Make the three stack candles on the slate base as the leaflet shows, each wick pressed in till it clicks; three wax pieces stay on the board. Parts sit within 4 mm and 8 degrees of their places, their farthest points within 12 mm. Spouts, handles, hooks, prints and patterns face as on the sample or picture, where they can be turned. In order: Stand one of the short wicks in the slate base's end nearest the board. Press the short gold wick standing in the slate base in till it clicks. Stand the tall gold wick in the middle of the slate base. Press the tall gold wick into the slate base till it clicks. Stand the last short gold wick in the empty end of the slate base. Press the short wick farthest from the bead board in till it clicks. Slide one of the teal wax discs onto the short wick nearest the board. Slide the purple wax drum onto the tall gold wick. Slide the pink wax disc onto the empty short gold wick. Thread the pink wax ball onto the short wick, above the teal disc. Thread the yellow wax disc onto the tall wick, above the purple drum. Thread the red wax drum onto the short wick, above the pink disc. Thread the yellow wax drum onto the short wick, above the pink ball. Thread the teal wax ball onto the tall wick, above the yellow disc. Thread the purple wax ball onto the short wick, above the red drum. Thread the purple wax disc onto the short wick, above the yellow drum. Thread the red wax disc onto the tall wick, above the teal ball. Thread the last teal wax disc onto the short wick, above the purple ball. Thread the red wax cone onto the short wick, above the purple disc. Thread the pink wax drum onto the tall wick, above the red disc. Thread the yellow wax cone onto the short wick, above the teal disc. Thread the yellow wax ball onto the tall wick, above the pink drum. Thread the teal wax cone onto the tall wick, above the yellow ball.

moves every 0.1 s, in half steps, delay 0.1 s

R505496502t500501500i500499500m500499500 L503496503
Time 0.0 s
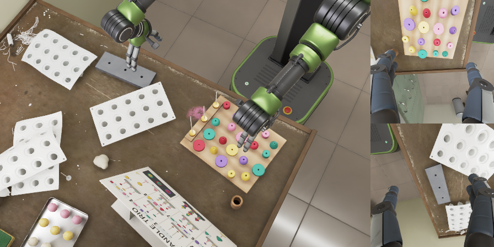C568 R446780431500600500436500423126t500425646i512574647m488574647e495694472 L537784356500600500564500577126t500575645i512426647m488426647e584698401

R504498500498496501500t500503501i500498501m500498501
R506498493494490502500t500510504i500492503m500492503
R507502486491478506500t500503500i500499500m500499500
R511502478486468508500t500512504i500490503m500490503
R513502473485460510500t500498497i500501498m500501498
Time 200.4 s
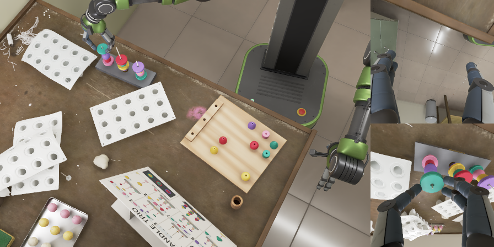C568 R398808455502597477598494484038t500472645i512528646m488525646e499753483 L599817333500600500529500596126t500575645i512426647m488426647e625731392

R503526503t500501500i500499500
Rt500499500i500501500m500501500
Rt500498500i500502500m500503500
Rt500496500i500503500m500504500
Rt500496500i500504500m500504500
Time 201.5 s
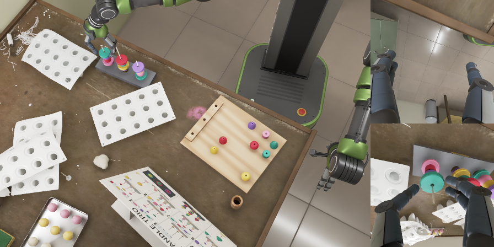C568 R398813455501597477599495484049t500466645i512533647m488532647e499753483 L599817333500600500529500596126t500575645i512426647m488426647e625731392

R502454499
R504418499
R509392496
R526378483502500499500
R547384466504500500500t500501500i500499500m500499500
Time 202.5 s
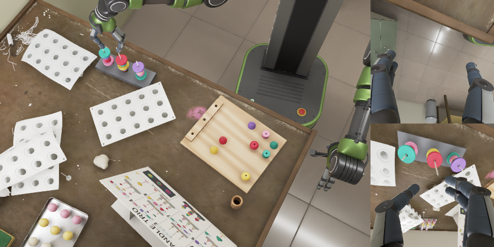C568 R416789441501598482599496483048t500467646i512532647m488532647e511758478 L599817333500600500529500596126t500575645i512426647m488426647e625731392

R617528414506500500500t500502500i500498500m500498500
R618530412506500500500t500503500i500497500m500497500
R618530412506500500500t500500501i500499500m500499500
R618530412
R617530414506500498500t500501500
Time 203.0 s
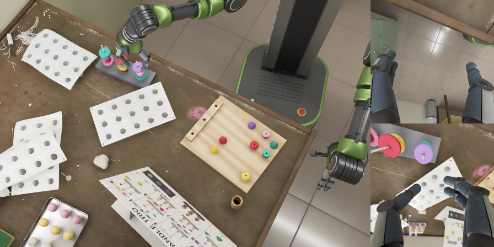C568 R439795424501599486599497483042t500470646i512529646m488529646e524763477 L599817333500600500529500596126t500575645i512426647m488426647e625731392

R616528413504500500500t500501500m500499500
R616530413506500500500m500500501
R616530413i500499500m500499500
R617530414506498498500t500501500i500501500m500499500
R617530414506498500500t500504499i500498500m500497499
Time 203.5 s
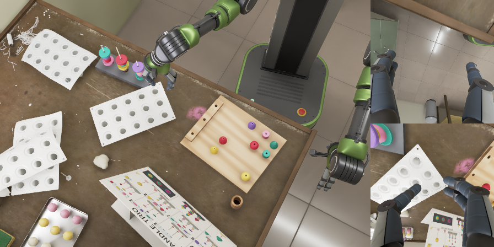C568 R462801407501599490599497483041t500471646i512529646m488529647e533764475 L599817333500600500529500596126t500575645i512426647m488426647e625731392

R616530413t500501500i500501500m500499500
R616530413506500500500t500504499i500497500m500498500
R616530413t500500501i500498500
R616530413506500498500t500503500m500498500
R616530413t500499500i500499500
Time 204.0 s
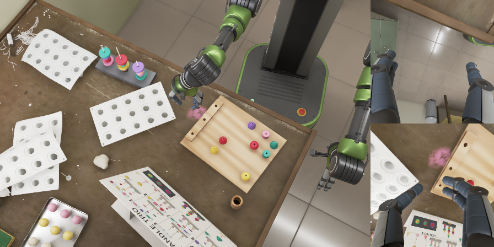C568 R485808389501600494599498484036t500474646i512527646m488526646e536763468 L599817333500600500529500596126t500575645i512426647m488426647e625731392

R616530413506500500500i500499500
R615534415t500499500i500501500m500501500
R610544419506500500500i500499500m500499500
R598556428
R573560447504500499500t500501500m500499500
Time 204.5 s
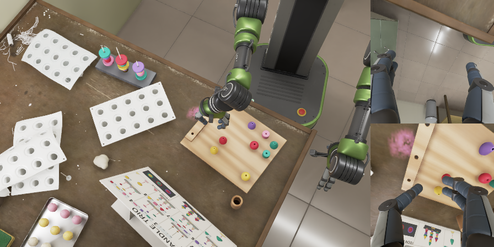C568 R507816373501600498599499483035t500473645i512526646m488525646e540759456 L599817333500600500529500596126t500575645i512426647m488426647e625731392

R548558468
R523540487
R509522496
hold
hold
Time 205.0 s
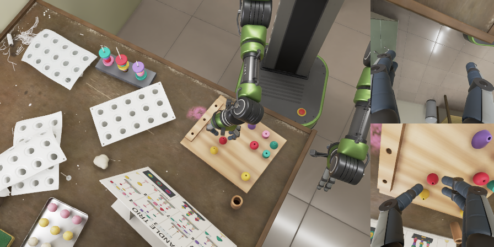C568 R513824368501600499599499483034t500474645i512525646m488525646e541757451 L599817333500600500529500596126t500575645i512426647m488426647e625731392

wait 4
R498500501
hold
hold
hold
R500512500
R500526496501498502500
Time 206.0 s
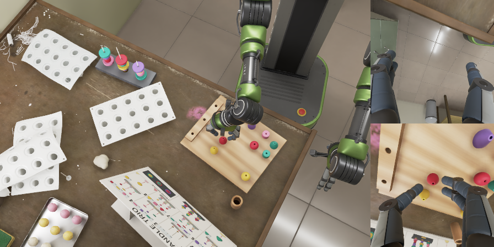C568 R513824368502600499599498483034t500474645i512525646m488525646e541757451 L599817333500600500529500596126t500575645i512426647m488426647e625731392

R500538494
R500542496
R499542498500500500500
R501538502
R501526502
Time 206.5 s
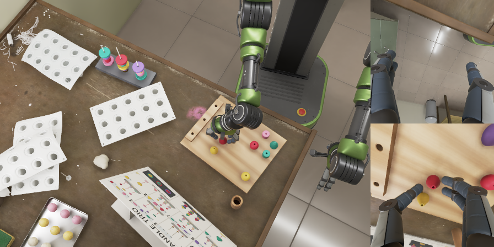C568 R512832367501600500599499484034t500474645i512525646m488525646e541755448 L599817333500600500529500596126t500575645i512426647m488426647e625731392

hold
hold
Rt500504500i500497500m500496500
Rt500505500i500496500
Rt500505500i500496500m500496500
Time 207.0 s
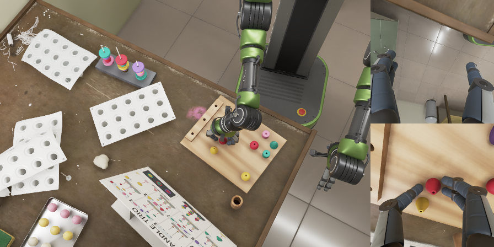C568 R512835367501600500599499484031t500476645i512524646m488523646e541755447 L599817333500600500529500596126t500575645i512426647m488426647e625731392

Rt500505500i500496500m500496500
Rt500504500i500496500m500496500
Rt500499500i500496500m500501500
Rt500503499i500499500m500499500
Rt500506498i500497499m500496499
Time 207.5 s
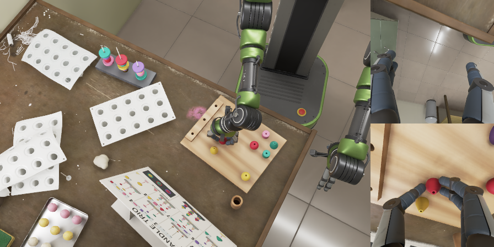C568 R512835367501600500599499484025t500479646i512520647m488521647e541755447 L599817333500600500529500596126t500575645i512426647m488426647e625731392

R501496502i500498499m500496499
R501478502t500504499m500497499
R496458506
R473444528500498500500t500504499
R444440553500496500500i500497499
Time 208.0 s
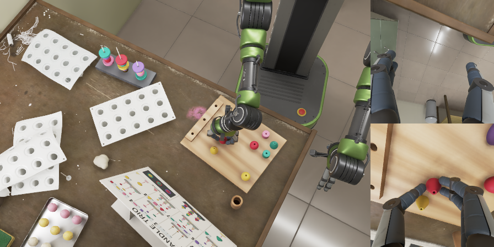C568 R512831367501600500599499484023t500480645i512521646m488521647e541756450 L599817333500600500529500596126t500575645i512426647m488426647e625731392

R417444578502494499500m500496499
R401448591500492500500t500505499
R395452598500492500500i500496499
R394454601501492502500t500505498m500495499
R394452601501492502500
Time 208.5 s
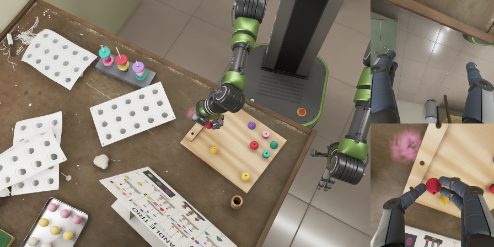C568 R495821382502600500599498489023t500481646i512521646m488521647e538762465 L599817333500600500529500596126t500575645i512426647m488426647e625731392

R394454601501492502500
R394454601501492502500
R394454601501492502500
R394454601500492500500
R394452601500492500500
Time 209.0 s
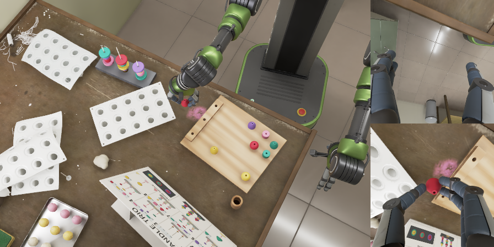C568 R473812402501600500600499494023t500481645i512521646m488521647e535764475 L599817333500600500529500596126t500575645i512426647m488426647e625731392

R394454601501492502500
R394452601501492502500
R394454601501492502500
R393452599501492502500
R395456598501492502500
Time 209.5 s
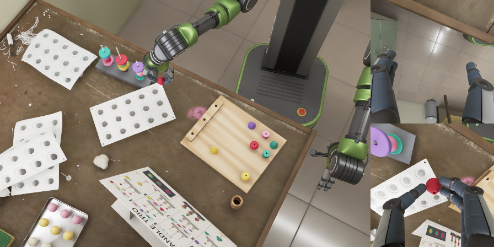C568 R452803421502600500600498500023t500481645i512521646m488521647e531764478 L599817333500600500529500596126t500575645i512426647m488426647e625731392

R400460594501492502500
R416476581
R437490564501494502500
R462498539
hold
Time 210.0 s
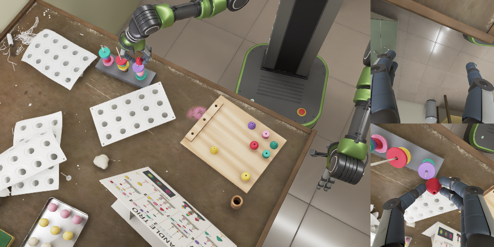C568 R434798437501600500600499504023t500481645i512521646m488521647e524763479 L599817333500600500529500596126t500575645i512426647m488426647e625731392

R497498508500500500500
R501498504
hold
hold
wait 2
R504498500
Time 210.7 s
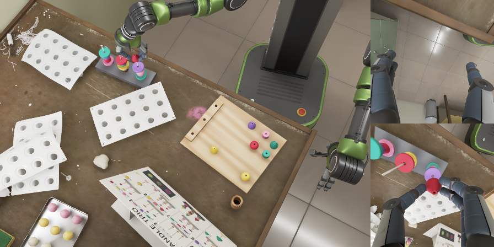C568 R432798438501600500600499505023t500481645i512521646m488521647e523763479 L599817333500600500529500596126t500575645i512426647m488426647e625731392

hold
hold
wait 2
R503506501499500498500
R501516502499500496500
R501524502
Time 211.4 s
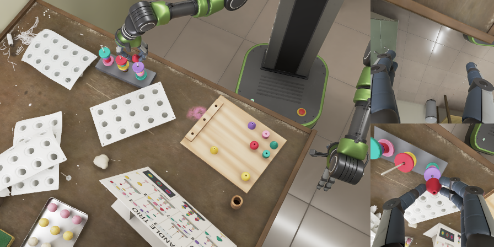C568 R433798438502600500600498505023t500481645i512521646m488521647e523763479 L599817333500600500529500596126t500575645i512426647m488426647e625731392

R501528502
R501536502499500498500
R503546501
R503546501
R503542501t500503500m500496499
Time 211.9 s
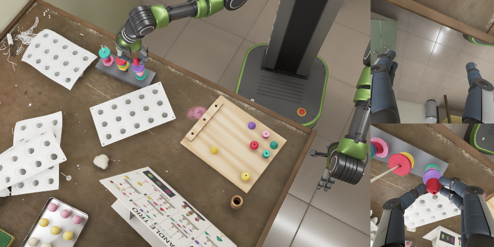C568 R432806438504600499600496505023t500481645i512521646m488521647e524763480 L599817333500600500529500596126t500575645i512426647m488426647e625731392

R503528501t500501500i500499500m500499500
Rt500499500i500501500m500501500
Rt500498499i500503500m500503500
Rt500497500i500504500m500504500
hold
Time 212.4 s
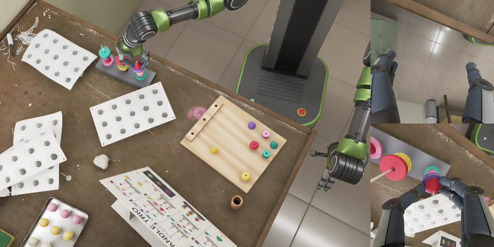C568 R432810438504600499600496505027t500478645i512522647m488522647e524763480 L599817333500600500529500596126t500575645i512426647m488426647e625731392

Rt500497500i500501500
hold
Rt500498500
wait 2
R503478501
R506456500498500501500
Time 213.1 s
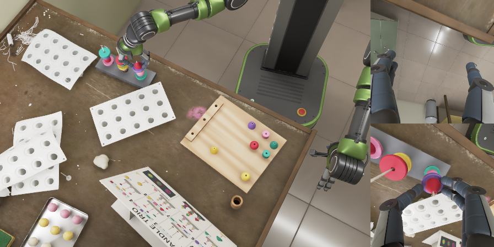C568 R433810438504600499600496505033t500475645i512524647m488525647e524763480 L599817333500600500529500596126t500575645i512426647m488426647e625731392

R525434488496498500500
R550424474494496500500
R582444456491494499500
R605470445489494500500
R622500438488494498500
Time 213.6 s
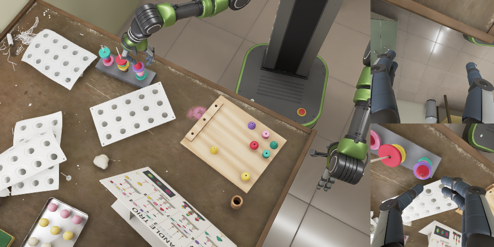C568 R443799432503600495600497507033t500475645i512524647m488525647e529764481 L599817333500600500529500596126t500575645i512426647m488426647e625731392

R625514435489494500500
R627524434488494498500
R627528434488494498500m500499500
R627528434488494498500
R627528434488494498500
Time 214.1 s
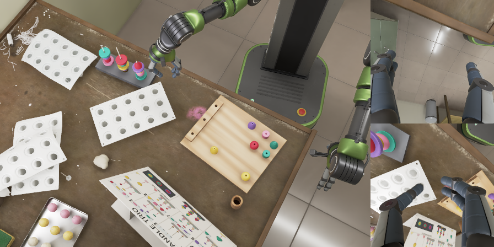C568 R465803420504599489599497511033t500475645i512524647m488525647e540766486 L599817333500600500529500596126t500575645i512426647m488426647e625731392

R628528433488494498500
R628528432488494498500
R626528432489494500500
R626528432488494498500
R627528434488494498500
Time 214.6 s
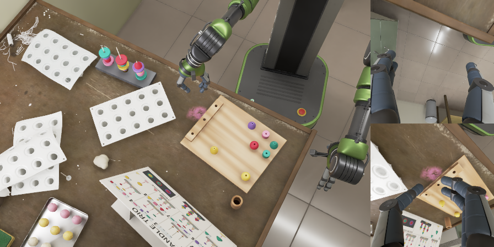C568 R493809405505598481599498516032t500475645i512524647m488524647e548767494 L599817333500600500529500596126t500575645i512426647m488426647e625731392

R627528434488494498500
R627528434488494498500
R627528434488494498500
R626528432488494498500
R626528432488494498500
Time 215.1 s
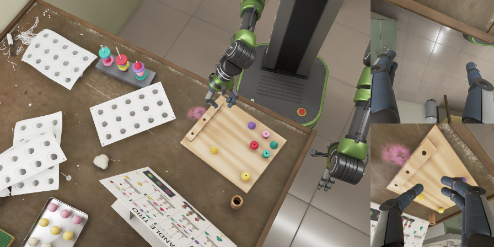C568 R515814393506597475598499519032t500475645i512524647m488524647e548767495 L599817333500600500529500596126t500575645i512426647m488426647e625731392

R626528432488494498500
R626528432488494498500
R625528435488494498500
R620526439488494498500
R600522449491494499500
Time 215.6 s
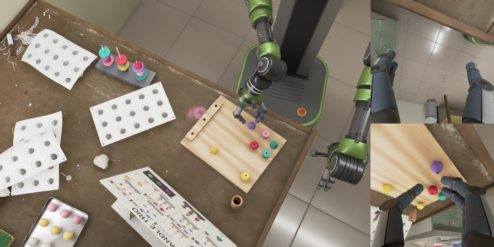C568 R542821378508594468597500523032t500475645i512524647m488524647e547766487 L599817333500600500529500596126t500575645i512426647m488426647e625731392

R577516461493496499500
R549510476
hold
hold
hold
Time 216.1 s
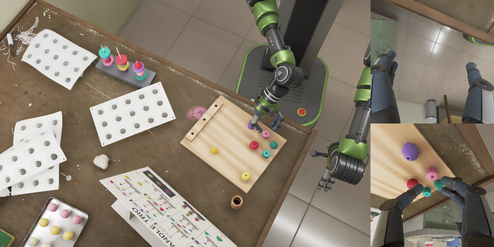C568 R553823373509593465597500525032t500475645i512524647m488524647e549766482 L599817333500600500529500596126t500575645i512426647m488426647e625731392

hold
hold
hold
R498498501
R496498501
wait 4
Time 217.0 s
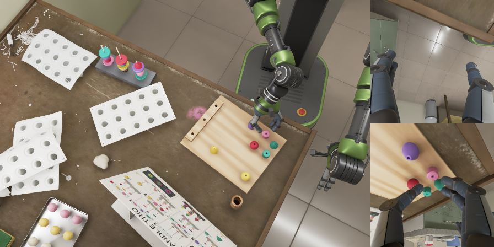C568 R552823373509593465597500525032t500475645i512524647m488524647e549766482 L599817333500600500529500596126t500575645i512426647m488426647e625731392

R502512499
R503526497
R504538494
R502542495
R501542497
R501538502
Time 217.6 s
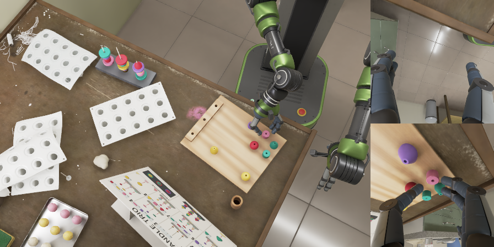C568 R553828372509593465597500525032t500475645i512524647m488524647e549766480 L599817333500600500529500596126t500575645i512426647m488426647e625731392

R501526502
hold
R501504502
Rt500504500i500496500m500495500
Rt500511500i500489500m500489500
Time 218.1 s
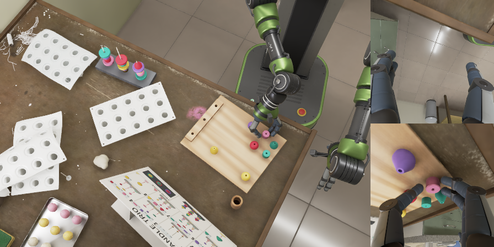C568 R553833372509593465597500525032t500475645i512524647m488524647e549766480 L599817333500600500529500596126t500575645i512426647m488426647e625731392

Rt500503499i500497499m500497499
Rt500502500i500498500m500497500
Rt500501500i500499500m500497499
Rt500506499i500496499m500495499
Rt500509498i500493499m500493498
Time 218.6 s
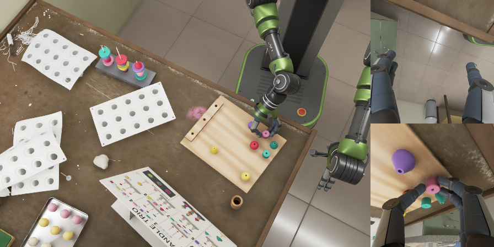C568 R553833372509593465597500525021t500480646i512518647m488519647e549766480 L599817333500600500529500596126t500575645i512426647m488426647e625731392

Rt500507498i500495499
R501496502
R501478502
R493458505
R465444520500502500500
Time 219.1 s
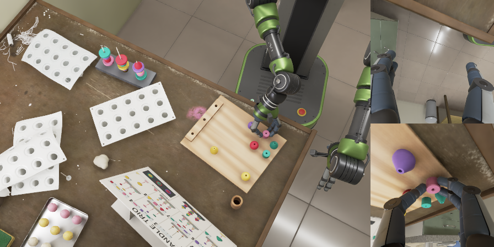C568 R553833372509593465597500525019t500482645i512517647m488518647e549766480 L599817333500600500529500596126t500575645i512426647m488426647e625731392

R431442543500504500500
R401446559500506500500
R381452569500508500500
R375456574500508500500t500506498i500495498m500493498
R373456575501508502500t500507498i500494498m500492498
